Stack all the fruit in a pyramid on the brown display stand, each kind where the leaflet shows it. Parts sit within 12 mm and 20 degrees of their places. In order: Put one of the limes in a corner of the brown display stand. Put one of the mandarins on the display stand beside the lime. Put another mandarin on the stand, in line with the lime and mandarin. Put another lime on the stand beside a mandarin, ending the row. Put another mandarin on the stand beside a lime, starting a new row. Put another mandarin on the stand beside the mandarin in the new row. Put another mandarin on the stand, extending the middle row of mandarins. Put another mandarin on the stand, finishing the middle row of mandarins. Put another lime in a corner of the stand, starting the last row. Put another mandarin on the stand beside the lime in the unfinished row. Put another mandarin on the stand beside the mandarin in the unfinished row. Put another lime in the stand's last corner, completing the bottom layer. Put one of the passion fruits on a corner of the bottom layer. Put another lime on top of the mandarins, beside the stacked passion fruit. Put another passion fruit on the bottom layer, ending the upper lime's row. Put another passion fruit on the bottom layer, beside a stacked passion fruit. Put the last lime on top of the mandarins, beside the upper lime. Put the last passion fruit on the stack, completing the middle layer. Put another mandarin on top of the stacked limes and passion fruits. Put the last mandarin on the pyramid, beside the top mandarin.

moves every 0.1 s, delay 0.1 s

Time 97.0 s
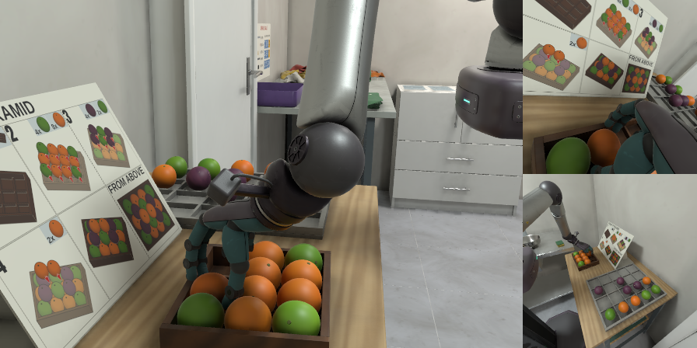C516 R489581406478598502439485578059t516509625i524583625m506583626r490541557l478541552e534462432

Rr500500503l501498505
Rr500500502
R501499502r500500502
Rr500500502l500500502
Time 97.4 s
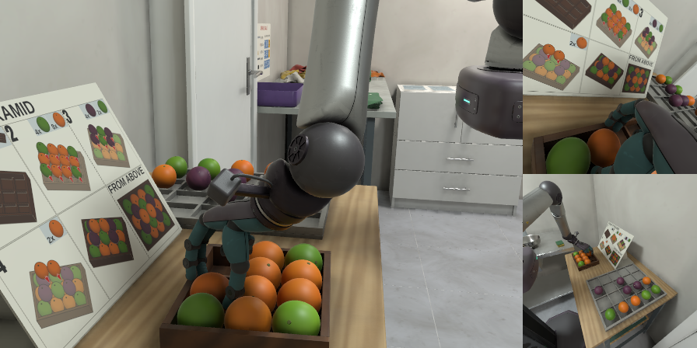C516 R489581406478598502439485578059t515509625i524584625m506584626r490540562l479539558e534462432

Rr500500502
Rr500500502
Rr500500502
hold
R501499501
R501497501
R501485502
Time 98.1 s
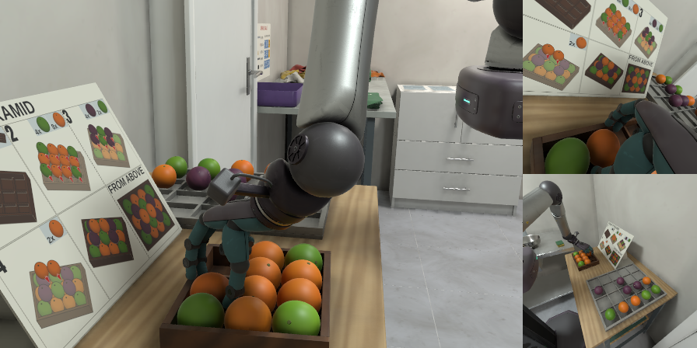C516 R489581406478598502439485578059t515509625i524584625m506584626r490540566l478539560e534462432

R501473505t500497500i500503500m500503500
R498465521
R494465539500501499500
R491474557500502498500
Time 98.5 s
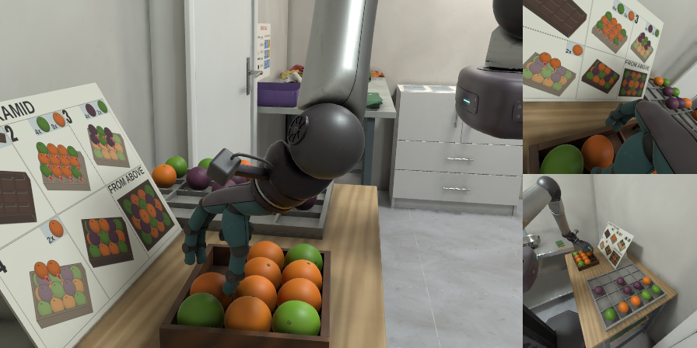C516 R489575408478598502439485578063t515507625i524586625m506586626r490540566l478539560e535457434

R490484567500502497500
R490492572500502497500
R490496573499502497500
R489498574499502497500
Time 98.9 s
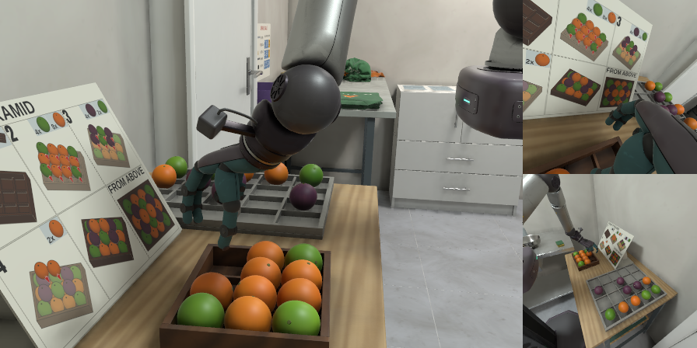C516 R485568427481598503441486579065t515507625i524586625m506587626r490540566l478539560e535447447

R489499574499503497500
R488498574499503497500
R488498574500503496500
R486498573500502496500
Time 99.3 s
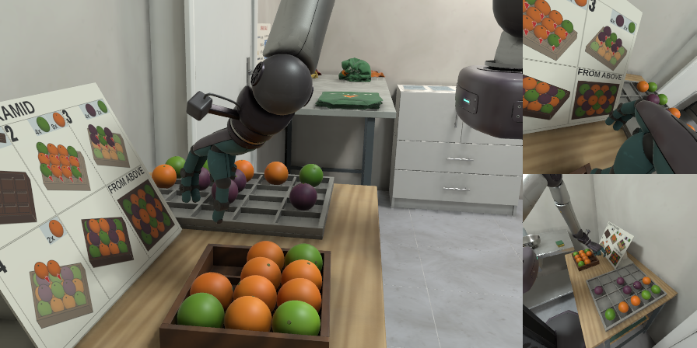C516 R482568450484599502442489581065t515507625i524586625m506587626r490540566l478539560e535443460

R485499573500502496500
R482499572499502497500
R481498572499503497500
R478498572499503497500
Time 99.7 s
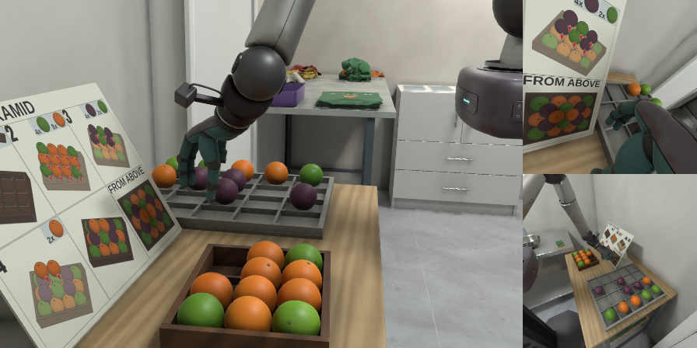C516 R477568473489599502444492582065t515507625i524586625m506587626r490540566l478539560e536441472

R477498571499503497500
R475499570499503497500
R473499570500502497500
R472498569500502497500
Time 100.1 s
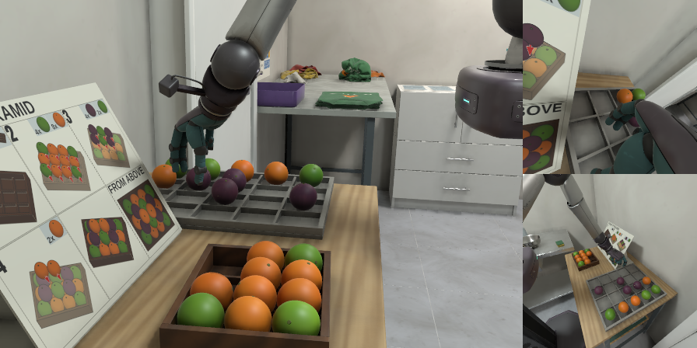C516 R470568495493600501446495584065t515507625i524586625m506587626r490540566l478539560e537443484

R472498569500502497500
R472498568499502497500
R472499568499502497500
R472501567499502497500
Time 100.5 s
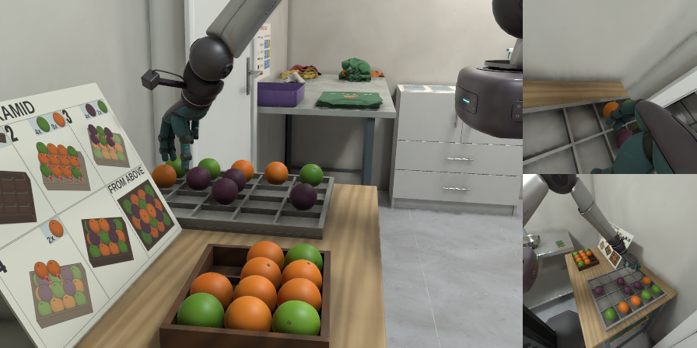C516 R461567517497600501448498585065t515507625i524586625m506587626r490540566l478539560e537449495

R474503563500502498500
R479507552
R486510538500501499500
R492508522
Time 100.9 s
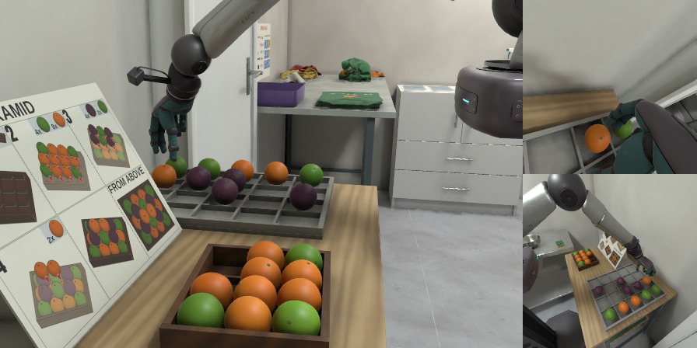C516 R452568537500600500450500587065t515507625i524586625m506587626r490540566l478539560e536460507

hold
hold
R501500500
hold
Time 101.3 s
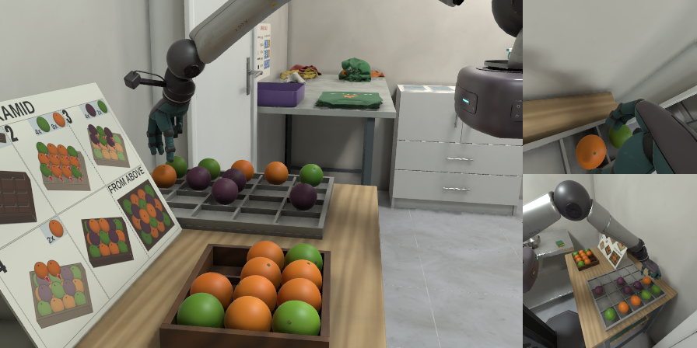C516 R450571543500600500450501587065t515507625i524586625m506587626r490540566l478539560e536465510

hold
hold
hold
R500499499
R500499498
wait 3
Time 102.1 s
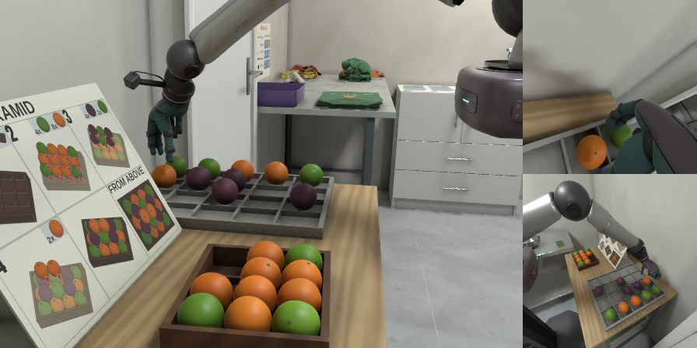C516 R450571542500600500450500587065t515507625i524586625m506587626r490540566l478539560e536465510

hold
R502509500
R502518500
R502526499
R501526499t500504500i500496500m500495500
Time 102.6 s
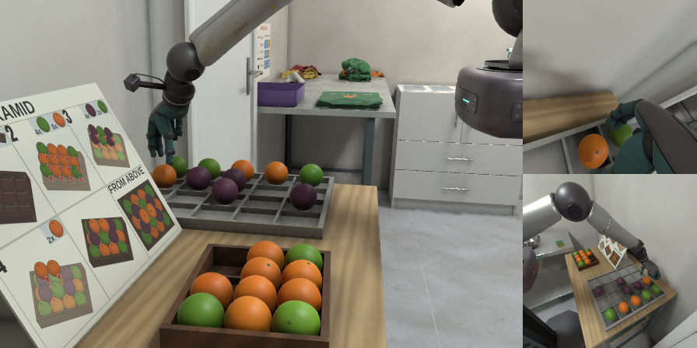C516 R450573542500600500450500587065t515507625i524586625m506587626r490540566l478539560e535466510

R501521499
R501515500t500504500i500496500
Rt500504500r500500499l500500499
Rt500501500r500501500l501500500
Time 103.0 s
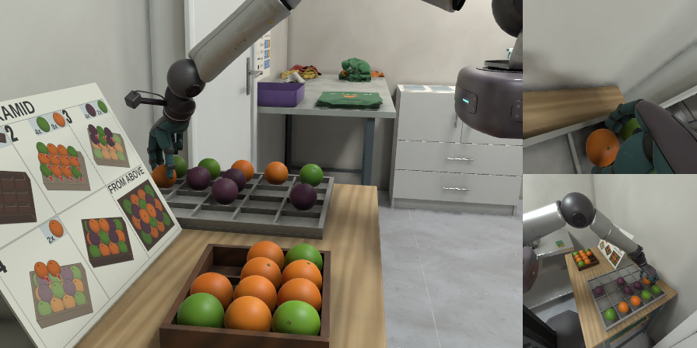C516 R450580542500600500450501587057t515510625i524583625m506582626r490540566l478539560e533471509

Rt500503500i500498500m500498500
Rt500505500i500494500m500494500r500500501
Rt500511500i500488500m500488500
Rt500501500i500499500m500499500
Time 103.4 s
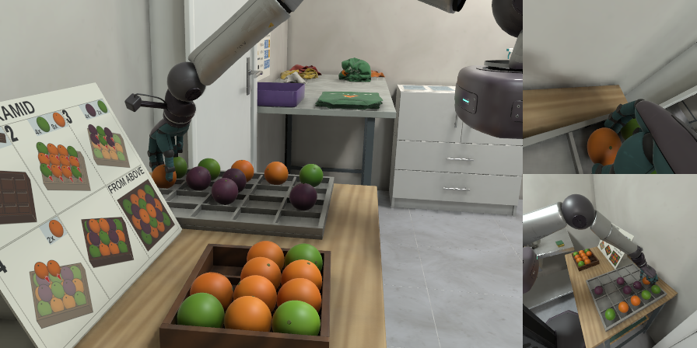C516 R450581542500600500450500587051t515513625i524580625m506580626r490541566l479539560e533472509

Rt500505499i499500500m500500499r500500499l500500499
Rt500511498i499500499m500499498r500500497l500500497
Rt501512498i499496499m500496498
R501498500t501512499i500493499m500493499r500500497l501500497
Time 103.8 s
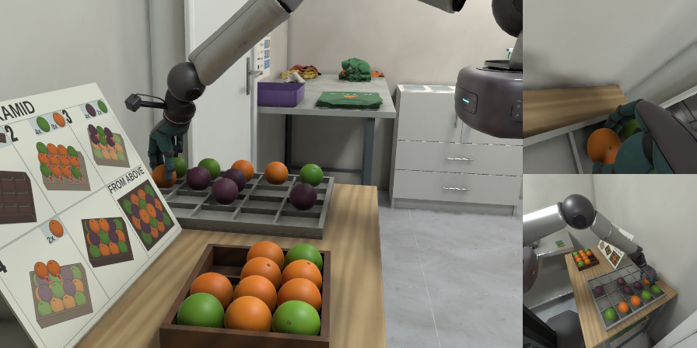C516 R450581542500600500450500587048t515515624i523579626m506579625r490540565l479539559e533472509

R501492500t501510499m500492499r500500497l501500497
R501483500t500510499r500500497
R501470500t500511499r500500497l500500498
R501461500m500494499r500500497l500500498
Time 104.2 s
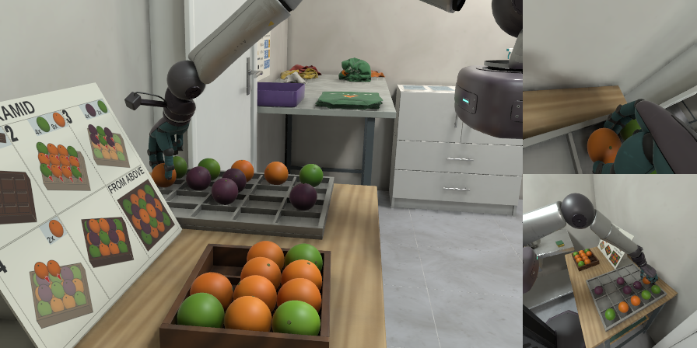C516 R450580542500600500450500587046t516516624i524578625m506578625r490540561l480539555e534471510

R501457500e509472498
R502461500r500501498l500501498e508475498
R501473499e506484498
R501485499
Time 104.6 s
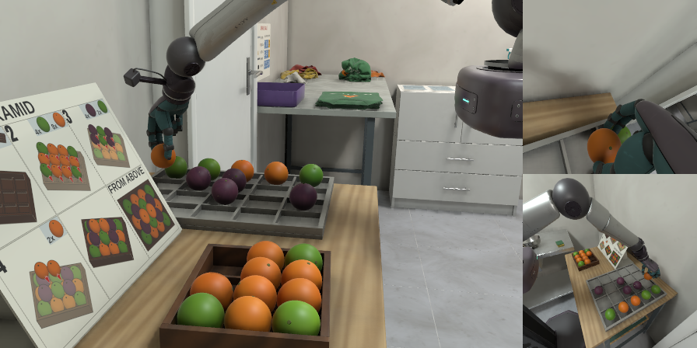C516 R450568542500600500450500587046t515516625i524577625m506578625r491540558l479540553e536463509

Rr499501499l500501499
R501497500
hold
Rt501512498r500501499l500501499
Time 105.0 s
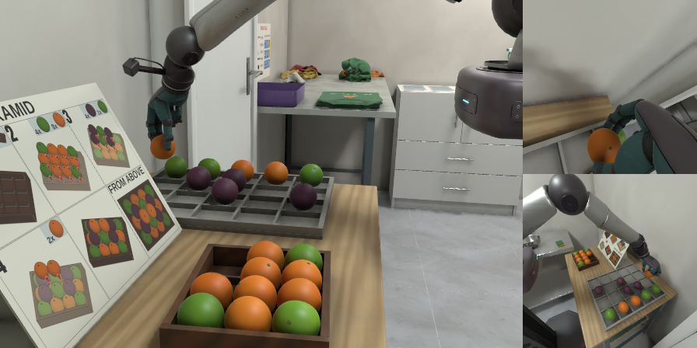C516 R450564542500600500450500587046t515516625i524577625m506578625r490541557l479541551e537460509

hold
R502499498
R508500487500500501500
R515500473
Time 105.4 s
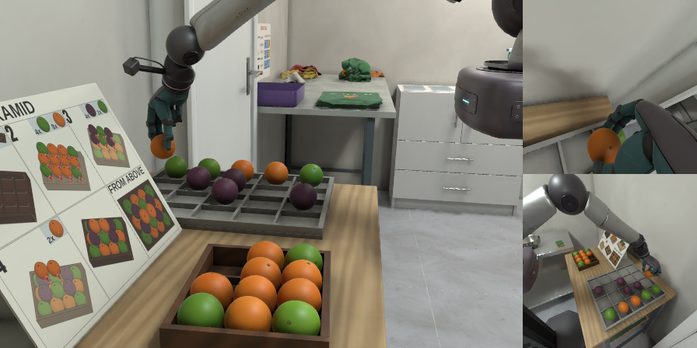C516 R450564542500600500450500587046t516516624i524577625m506578625r490542556l478542551e538460509

R523500455501499502500
R530500442501498503500
R534501434501497503500
R537501431501498503500
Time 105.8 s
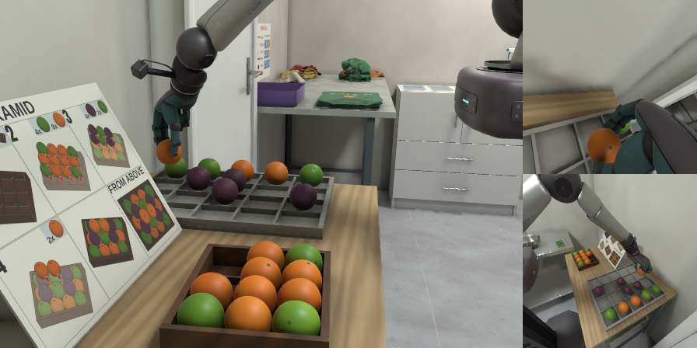C516 R456565528498600501449498586046t516516624i524577625m506578625r490542556l478542551e538453503

R537502430501498503500
R537502430500498504500
R535502430500497504500
R534502429500497504500
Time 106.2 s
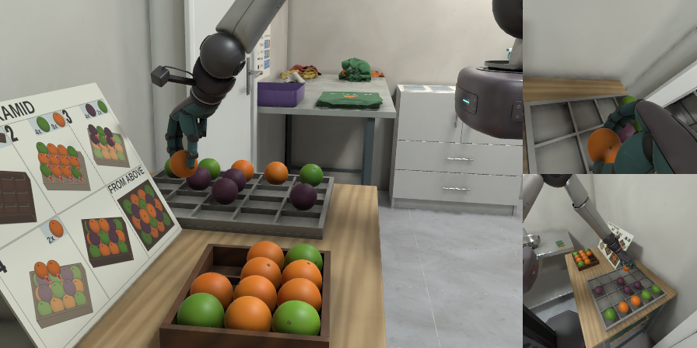C516 R467565506494600501447495585046t516516624i524577625m506578625r490542556l478542551e538444490

R531501428501497504500
R529501428501497504500
R527501427501497504500
R525502426500497504500
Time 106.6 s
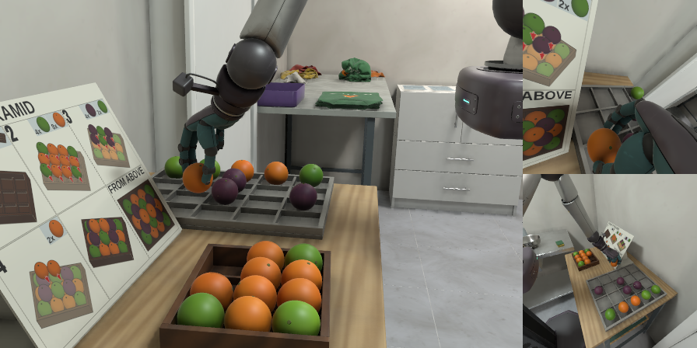C516 R477566483489599502444492583046t516516624i524577625m506578625r490542556l478542551e539439478

R522502425500497504500
R520502425500497504500
R519502425501497504500
R518502425501497504500
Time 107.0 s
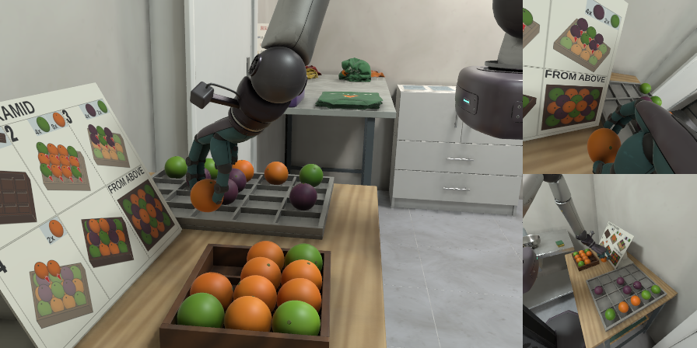C516 R483567459484599502442489581046t516516624i524577625m506578625r490542556l478542551e537440466

R517502424501497504500
R517504426500498504500
R516509430500498503500
R514516438500498502500
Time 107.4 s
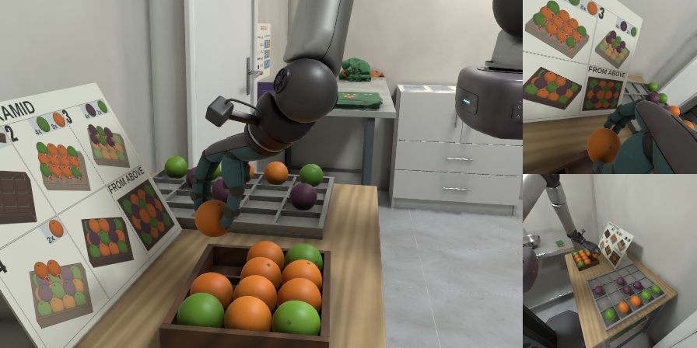C516 R488568435480598503441486579046t516516624i524577625m506578625r490542556l478542551e536444452

R511524455
R507530473500499501500
R504528488
R502523496t500508499i499496500m500495499r500501500
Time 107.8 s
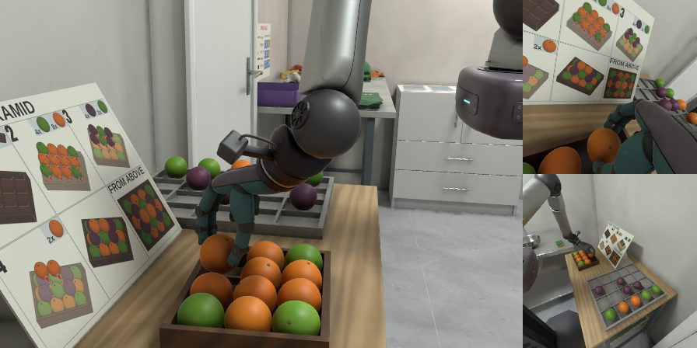C516 R491576420479598503440485578046t516516624i524577625m506578625r490542556l478542551e534452441

R501514500t500503500i500499500m500498500
R501507501t500499500i500501500m500501500r500499500
R501503501t500497500i500503500m500503500r500499500
Rt500495500i500505500m500505500
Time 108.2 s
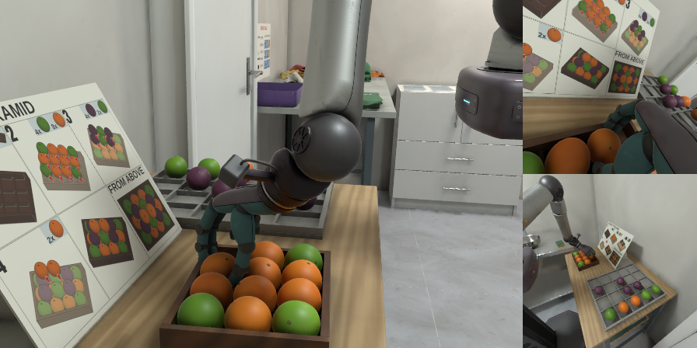C516 R491581420478598503440484578049t515514625i524579625m506579626r490542556l478542551e533458439

Rt500495500i500505500m500505500r500500503l500498504
Rr500499504l500499503
Rt500499500r500499507l501498506
Rl500499503
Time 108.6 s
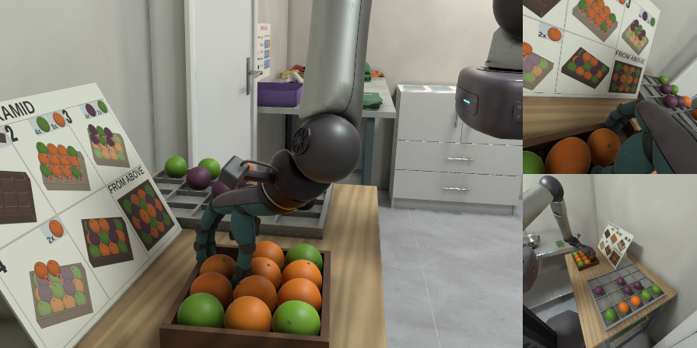C516 R491581420478598503440484578059t515510625i524584625m506584626r490541560l478541554e532458439

Rr500500504
Rl500500502
R502499501r500500502
R502499502
Rl500500502
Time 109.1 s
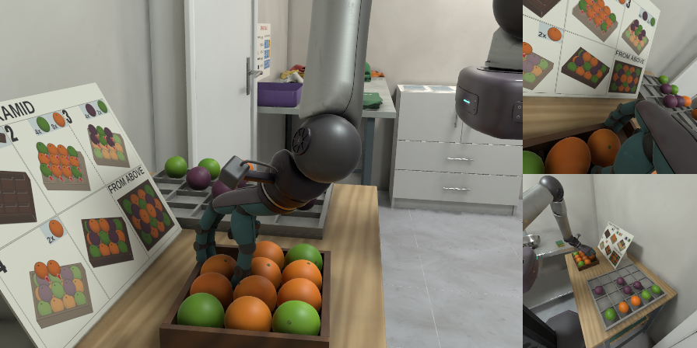C516 R491581420478598503440484578059t515510625i524584625m506584626r490541565l478539558e532458439

hold
hold
Rl501500500
hold
R501491501
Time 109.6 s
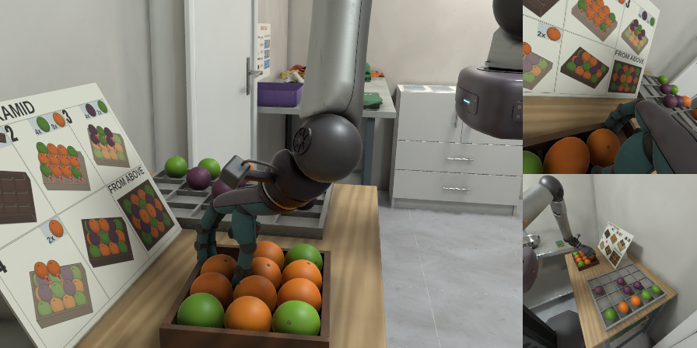C516 R491581420478598503440484578059t515510625i524584625m506584626r490541566l479539559e532458439

R501478501
R504468512t500497500i500503500m500503500
R510464530500500499500
R517470550500500498500
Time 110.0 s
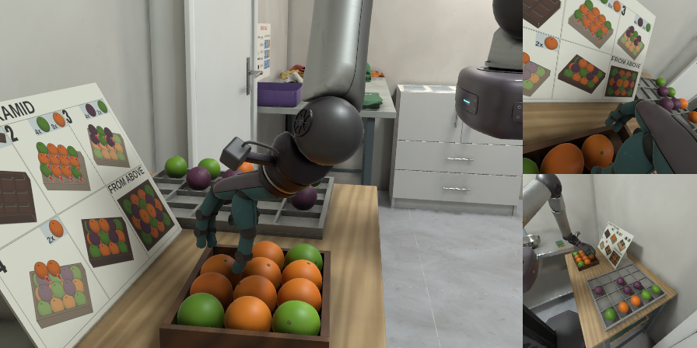C516 R491575421478598503439484578061t515508625i524585625m506585626r490541566l479539559e534454440

R521480563
R523489569500500497500
R524495571500501497500
R524497572499501496500
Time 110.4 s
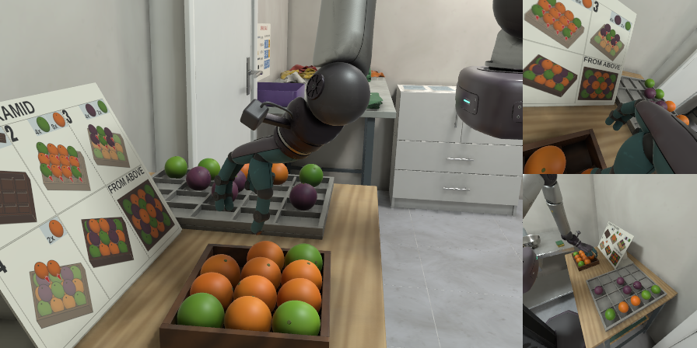C516 R497568440481598502439486578064t515507625i524587625m506587626r490541566l479539559e538442451

R524498573499501496500
R524498573499500496500
R525499573500500496500
R525499572500500496500
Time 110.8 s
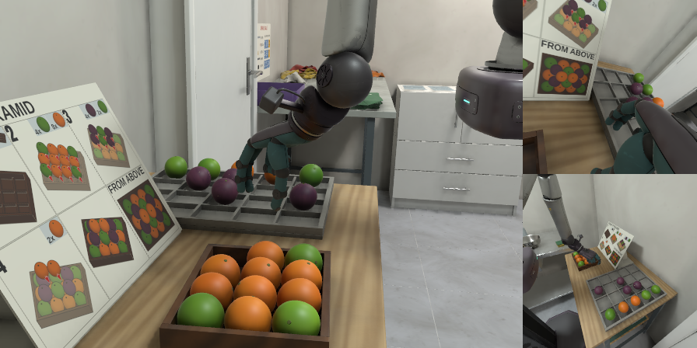C516 R504568463485599501439489578064t515507625i524587625m506587626r490541566l479539559e541436462

R525499572500501496500
R524499572500501496500
R524499572499501496500
R524498572499500496500e517492548
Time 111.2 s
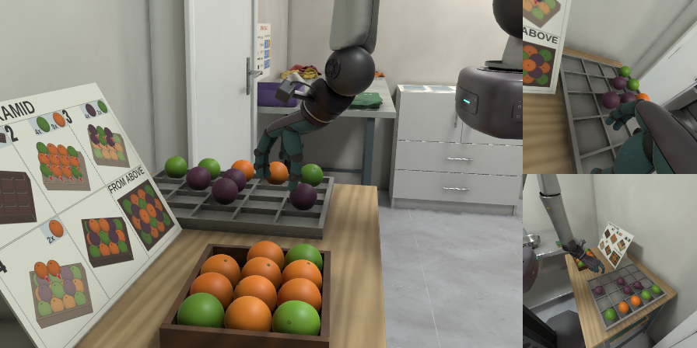C516 R512568486489599501439492579064t515507625i524587625m506587626r490541566l479539559e544433474

R525498572499500496500e519493549
R525499573500500496500e521495548
R525499573500500496500e523496546
R524499572500500496500e526497545
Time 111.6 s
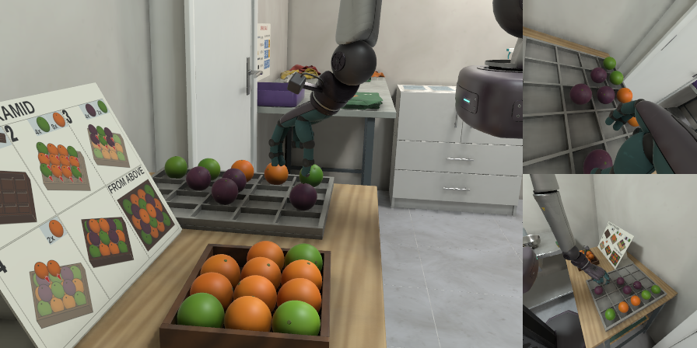C516 R520568509494600500439496579064t515507625i524587625m506587626r490541566l479539559e550430490

R524499572500500496500
R524500571500501497500
R523502569500501497500
R521505561
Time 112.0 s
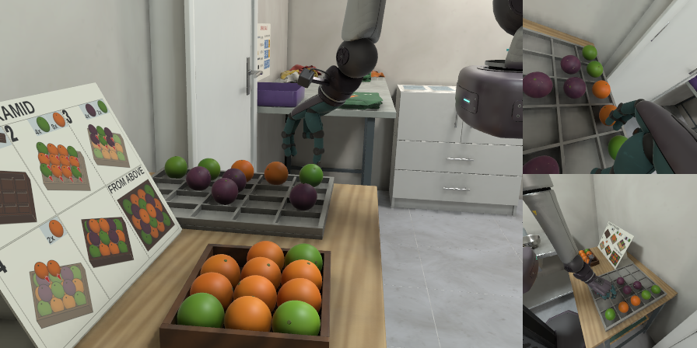C516 R527568531498600500439498579064t515507625i524587625m506587626r490541566l479539559e558429504

R517509548500500498500
R512509532
hold
R503503506
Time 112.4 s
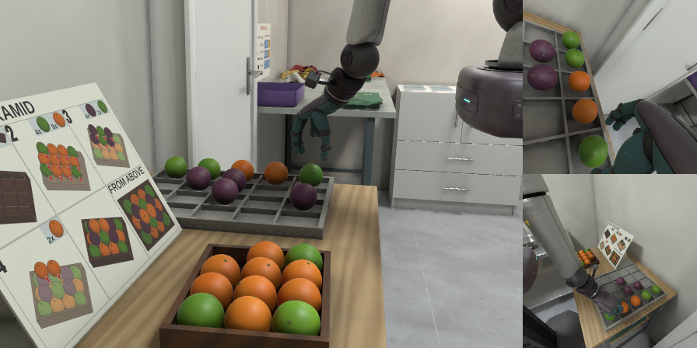C516 R532570546500600500439500579064t515507625i524587625m506587626r490541566l479539559e564432514

hold
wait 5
R500499499
hold
hold
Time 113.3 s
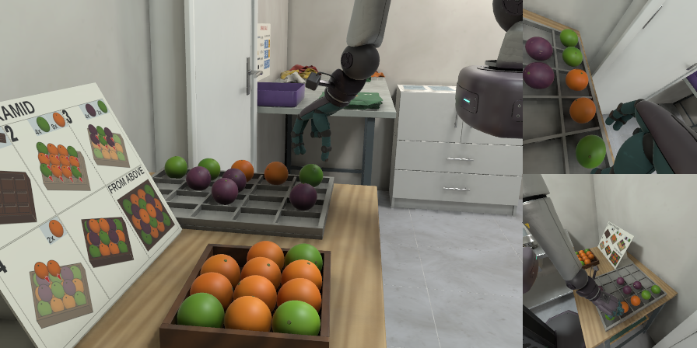C516 R532571547500600500439500579064t515507625i524587625m506587626r490541566l479539559e565433516

R501500499
hold
R501500499
R501501499
R501509499
R501518499
R501525499
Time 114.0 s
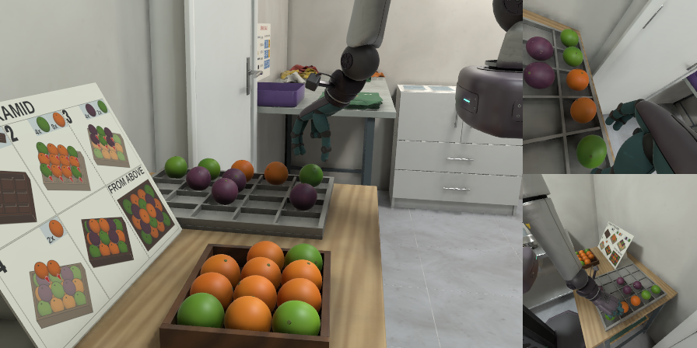C516 R532571547500600500439500579064t515507625i524587625m506587626r490541566l479539559e564434516

R500525500t500505500i500495500m500495500
R501521499t500504500i500498500m500498499
R501515499t500504500i500496500m500496500
R501509499t500503500m500498500
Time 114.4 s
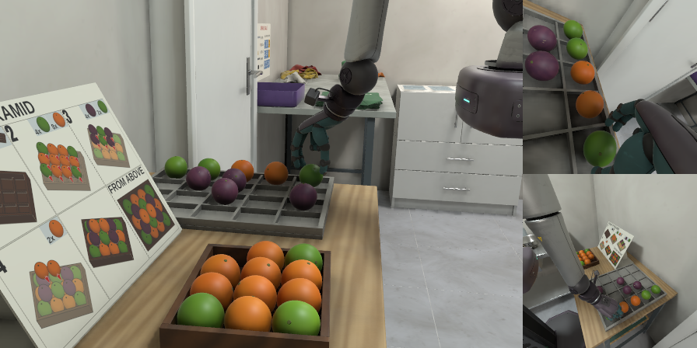C516 R532579547500600500439500579058t515510625i524584625m506584625r490541566l479539559e561440520

Rt500499500i499500500m501500500
Rt500504500i500498500m500498500
Rt500505500i500494500m500494500
Rt500511500i500488500m500488500
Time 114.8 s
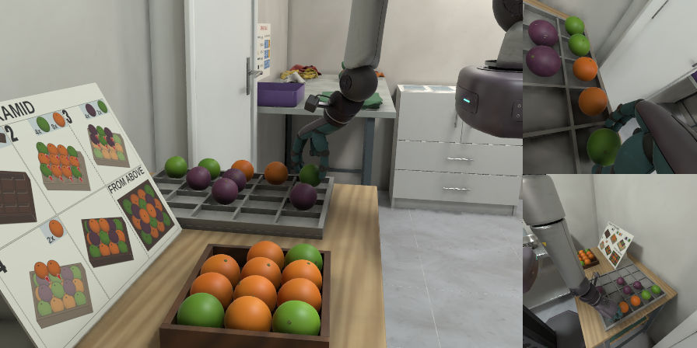C516 R532582547500600500439500579056t515512625i523582625m506583625r490541566l479539559e560443522

Rt500501500i500499500m500499500
Rt500506499m500500499r500500499l500500499
Rt501511498i499500499m500499498r500500497l500500497
Rt501512498i499496499m500496498
